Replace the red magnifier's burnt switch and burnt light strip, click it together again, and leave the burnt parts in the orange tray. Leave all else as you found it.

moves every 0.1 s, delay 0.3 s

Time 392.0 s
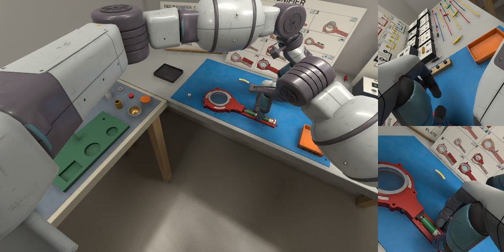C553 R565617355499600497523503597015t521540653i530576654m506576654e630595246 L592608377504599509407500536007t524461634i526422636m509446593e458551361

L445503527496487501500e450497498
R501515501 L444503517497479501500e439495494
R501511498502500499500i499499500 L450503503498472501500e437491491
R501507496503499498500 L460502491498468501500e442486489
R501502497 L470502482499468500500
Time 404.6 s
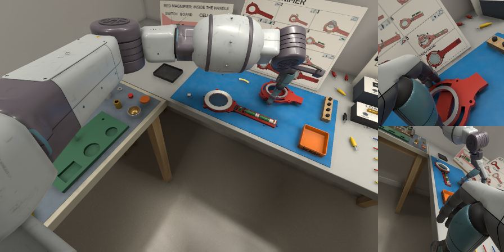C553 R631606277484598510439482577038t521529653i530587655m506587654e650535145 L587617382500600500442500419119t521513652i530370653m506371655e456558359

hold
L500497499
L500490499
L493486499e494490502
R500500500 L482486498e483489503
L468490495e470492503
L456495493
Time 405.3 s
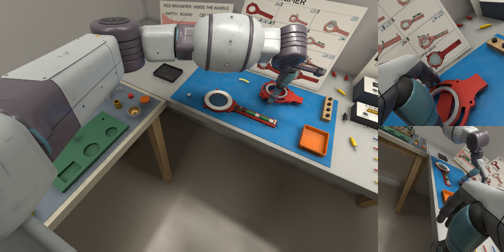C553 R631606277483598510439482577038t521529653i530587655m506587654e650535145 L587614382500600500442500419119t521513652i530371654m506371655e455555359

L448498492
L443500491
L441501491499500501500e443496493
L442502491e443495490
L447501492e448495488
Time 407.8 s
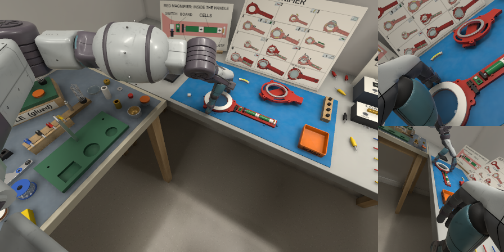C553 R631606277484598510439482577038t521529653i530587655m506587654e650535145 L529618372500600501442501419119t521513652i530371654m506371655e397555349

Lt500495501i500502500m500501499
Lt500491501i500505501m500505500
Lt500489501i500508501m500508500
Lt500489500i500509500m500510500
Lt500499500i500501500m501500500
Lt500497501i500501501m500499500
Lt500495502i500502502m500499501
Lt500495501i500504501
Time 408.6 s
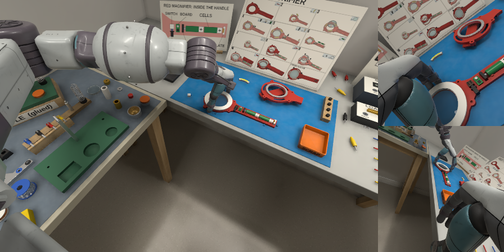C553 R631606277484598510439482577038t521529653i530587655m506587654e650535145 L529618372500600501442501419105t521503653i530378654m505378654e397555349

Lt500495500i500506500m500503500
Lt500495500i500505500
hold
Lt500494501
hold
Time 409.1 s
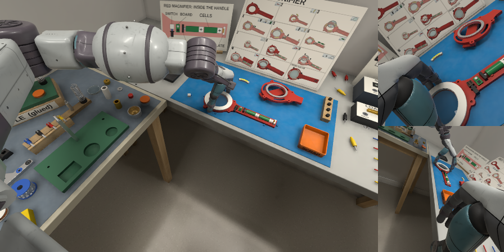C553 R631606277484598510439482577038t521529653i530587655m506587654e650535145 L529618372500600501442501419105t521502653i530377654m506377655e397555349

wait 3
L500499501
L500497501
L500495500t500493501i499506501m500503500
L500494500
L500493500t501492501i499507501m500503500
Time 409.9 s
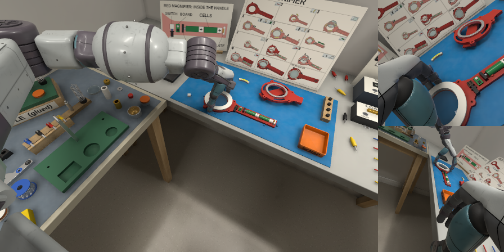C553 R631606277484598510439482577038t521529653i530587655m506587654e650535145 L529617372500600501442501419104t521502653i530378654m506378654e397555349

L500492500t501490501i500507502e501493501
L503489500
L508486501
L520486503
L533489505
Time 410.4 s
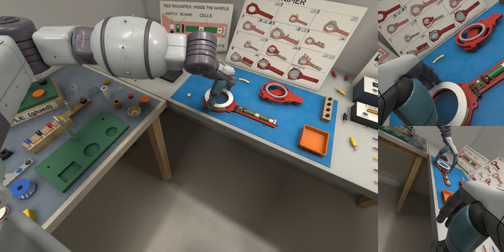C553 R631606277484598510439482577038t521529653i530587655m506587654e650535145 L529613372500600501442501419103t522501654i530378655m505379654e398553350

L544494507e543501515
L550498507e548500515
L552499507e550501513
L551499507e550503510
L551499508e550504507
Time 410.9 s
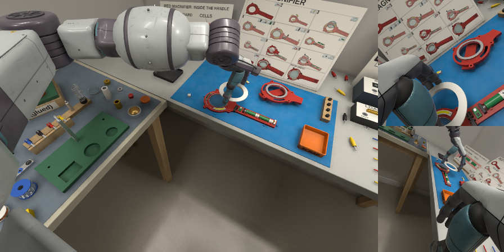C553 R631606277484598510439482577038t521529653i530587655m506587654e650535145 L547609375500600500442500419103t522501654i530378655m505379654e416552356

L551500508501501499500e549502505
L548501507e545502503
L543502506e541502501
L535504505
L526507504
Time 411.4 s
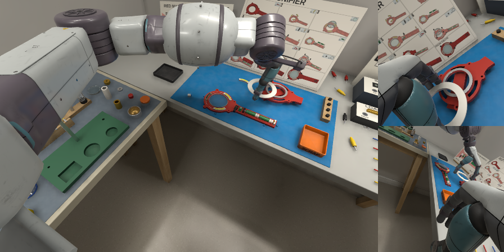C553 R631606277484598510439482577038t521529653i530587655m506587654e650535145 L572608379500600500441500419103t522501654i530378655m505379654e438553360

L514511503
L505511502
L501506500
hold
hold
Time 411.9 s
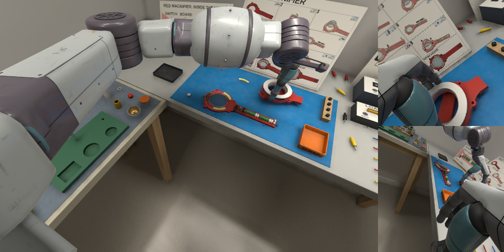C553 R631606277484598510439482577038t521529653i530587655m506587654e650535145 L587613381500600500441500419103t522501654i530378655m505379654e455555359

L500501500
Lt499493501i500506501
Lt500498500i500502500m500501500
Lt500501500i500499500m500499500
hold
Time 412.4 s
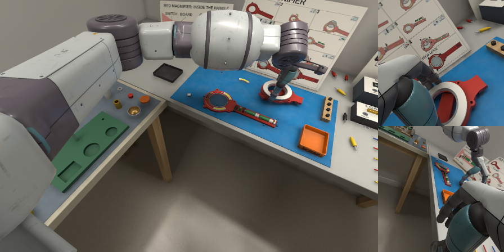C553 R631606277484598510439482577038t521529653i530587655m506587654e650535145 L587613381501600501441501419103t521502653i530378655m505379654e455556359

Li500499500m500499500
Lt500501500i500499500m500498500
Lt500503500i500497500m500496500
Lt500508499i500495499m500494500
Lm500496500
hold
Li500498499
hold
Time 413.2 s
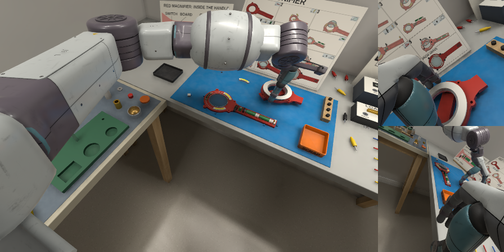C553 R631606277484598510439482577038t521529653i530587655m506587654e650535145 L587613381501600501441501419113t521507653i530372654m505374654e455556359

L500499500i500497499
L500493500
L498488500
L488485500500502500500
L476486500500504500500e474489503
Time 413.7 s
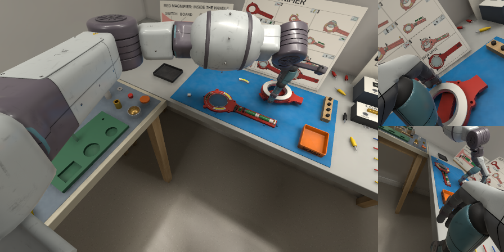C553 R631606277484598510439482577038t521529653i530587655m506587654e650535145 L587612381501600501441501419117t521512652i530376655m505372654e455556359

L463490500500506500500e460490502
L454494499499508501500e451495499
L449499499498509501500e445498496
L448501499499509501500e444496494
L452502499499508501500e448497492
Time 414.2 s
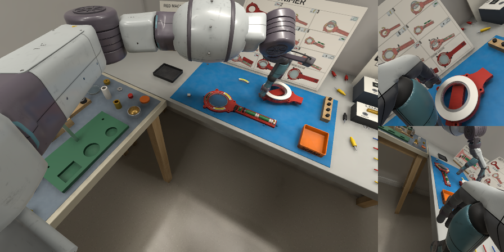C553 R631606277483598510439482577038t521529653i530587655m506587654e650535145 L572606381500600501434501425117t521512652i530375655m505372654e439552360

L458501499499507500500e456496491
L466501500498506501500
L472501500498505501500
L480500500499503500500
L486500500500502500500
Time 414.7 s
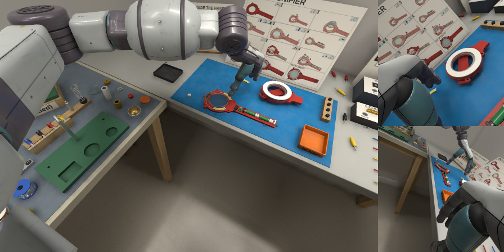C553 R631606277483598510439482577038t521529653i530587655m506587654e650535145 L550606380500600501425501434117t521512652i530375655m505372654e417550357

L493500500
hold
hold
hold
hold
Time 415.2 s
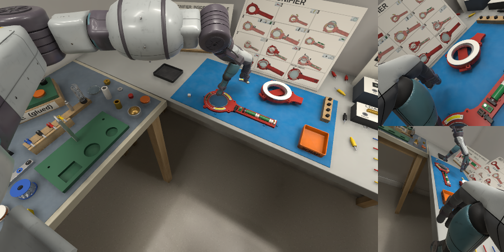C553 R631606277484598510439482577038t521529653i530587655m506587654e650535145 L542606380500600500422500438117t521512652i530375655m505372654e406550354

Li499497499m500508500
Lt500501500i496496498m500538492
Lt500502500i493495498m502565466
Li493496498m503561446
Lm505534453
Lt500501500m502510475
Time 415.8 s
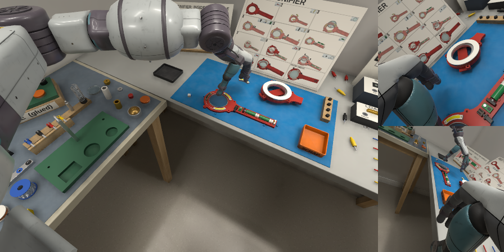C553 R631606277484598510439482577038t521529653i530587655m506587654e650535145 L542606380500600500422500438106t521512652i527375655m505397651e407550354

Lm500503491
Lm500501494
Lt500498501i500502501m500500495
L500501499500501500500t500495501i500505501
L500502498500503500500t500492501i500508501
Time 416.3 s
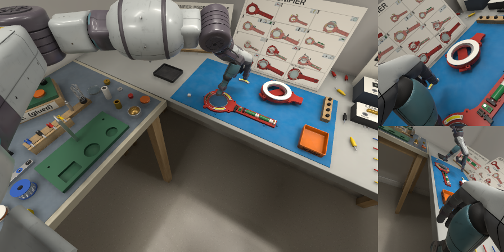C553 R631606277484598510439482577038t521529653i530587655m506587654e650535145 L542606380500600500422500438085t521514652i522371653m508445598e407550354

L500503498500503500500t500490501i499509501
L500503498500503500500t500488501i499510501
L500503498500503499500i500510500
L500502498500503499500i500511500
L501502498500504499500t500498498i500510499
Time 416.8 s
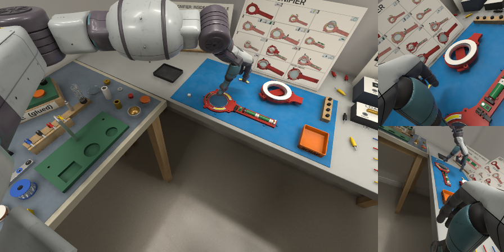C553 R631606277484598510439482577038t521529653i530587655m506587654e650535145 L542607379500600500420500441072t521505653i521381654m509445593e406550354

L501503497500504500500t500496499i500510494
L500504497500504500500t500492499i502510488
L500503497500504499500t500491499i503510484
L500503497500505499500t501490493i503509486
L501503497500505499500t502489485i502509492
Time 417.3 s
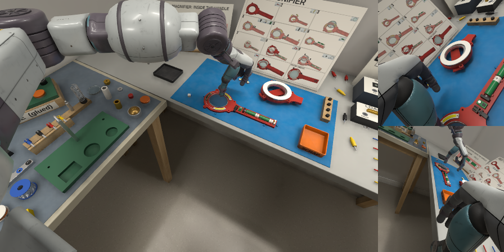C553 R631606277484598510439482577038t521529653i530587655m506587654e650535145 L542608378501600500416501446054t521496653i521397653m509445593e405551353

L501504497500505499500t502489481i501509497
L500504496500505499500t501492486i500506499
L500504496500505499500t501492493i501505500
L501504497500505499500t500491498i500505500e499498500
L501504497500504499500t500491500
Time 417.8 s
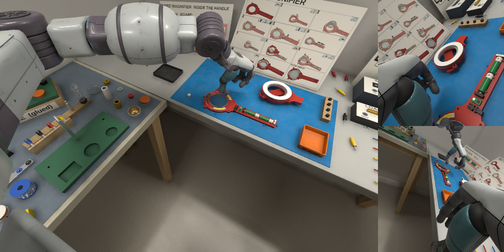C553 R631606277484598510439482577038t521529653i530587655m506587654e650535145 L543610376502600501412502453029t524479640i525413635m509445593e404552353

L501503497500504499500t500495500i500503500
L500503496500505500500i500501500
L500503496500505500500t500499500
L501504497501505499500t500498500
L501504497501505499500t500500499i500502500
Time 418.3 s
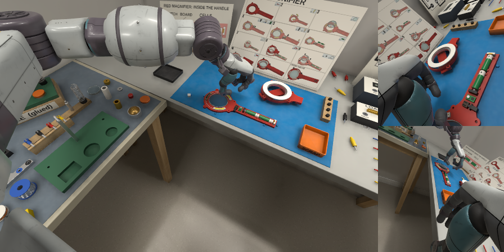C553 R631606277484598510439482577038t521529653i530587655m506587654e650535145 L543612374504600501408504462013t524466633i526420635m509446593e403552352

L500503497500504499500t500498499i500504499m500500497
L500502498500503499500t500500501i500500501m500501500
L500503498500503500500t500498500i500501499m500500499
L500503498500503500500t500499500i500498500m500500502
L501502498t500499500
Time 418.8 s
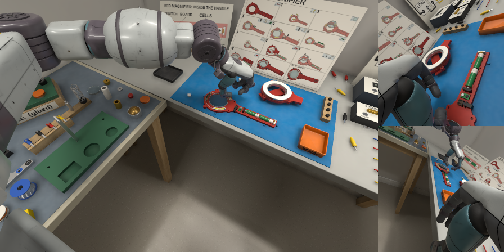C553 R631606277484598510439482577038t521529653i530587655m506587654e650535145 L543614373505600501405506470011t524465632i526422635m509445591e402553352

L501502498500502499500m500500501
L500502498500503499500
L500501499500503500500
L500500499
hold
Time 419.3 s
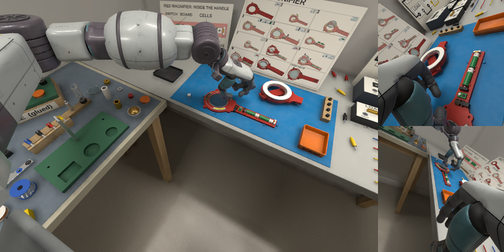C553 R631606277484598510439482577038t521529653i530587655m506587654e650535145 L544615372506600501404506474010t524464633i526421635m509446593e402553352

hold
hold
L501501497
L502501493
L503502491
L503503491
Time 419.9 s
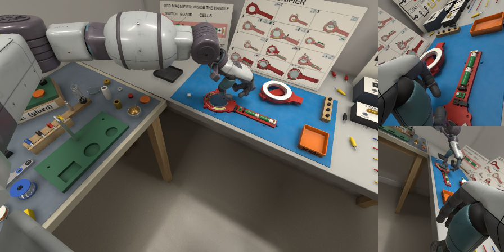C553 R631606277484598510439482577038t521529653i530587655m506587654e650535145 L544616371506600501403506477010t524464633i526421635m509446593e402553352

L502504492
L501505494
L501506497
L500507499
L500507500
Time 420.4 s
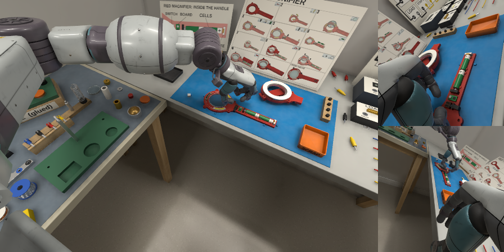C553 R631606277484598510439482577038t521529653i530587655m506587654e650535145 L545617367506600501403506477010t524464633i526421635m509446593e403554352

L500506500
L500504500
L500503500
L500503500
hold
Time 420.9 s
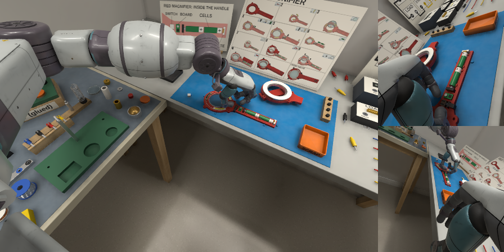C553 R631606277484598510439482577038t521529653i530587655m506587654e650535145 L545620366506600501403506477010t524464633i526421635m509446593e403556351

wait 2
Lt500496500i500503501
Lt500495500i500504501
Lt500495500i500505500
Lt500497500i501506500
Lt500498500i501506500
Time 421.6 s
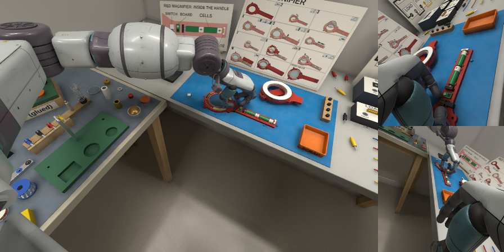C553 R631606277484598510439482577038t521529653i530587655m506587654e650535145 L545621366506600501403506477007t524461633i526423636m509446593e403557351

Lt500498500i501505500
Lt500497500i500500499
L499501500t500496500
Lt500499499i500503499e499497500
Lt501499498i501506498m500500496
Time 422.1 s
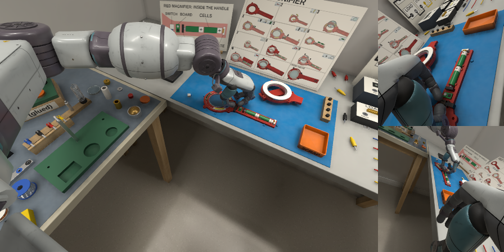C553 R631606277484598510439482577038t521529653i530587655m506587654e650535145 L545621366506600501403506477000t524458633i527428636m509446593e403557351

Lt500499498
Lm500500496
Lt500497499m500500496
L499498500m500500496
L499497500m500500496
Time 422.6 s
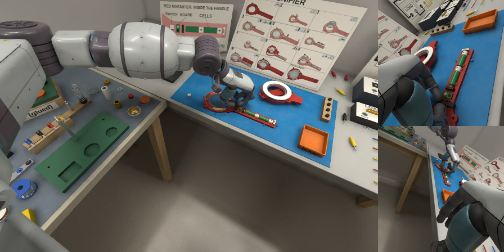C553 R631606277483598510439482577038t521529653i530587655m506587654e650535145 L545621366506600501403506477000t524458633i527428636m509446589e403556351

L500496500m500500496
L499497501
L499498504m500499497
L499500506
L499501506
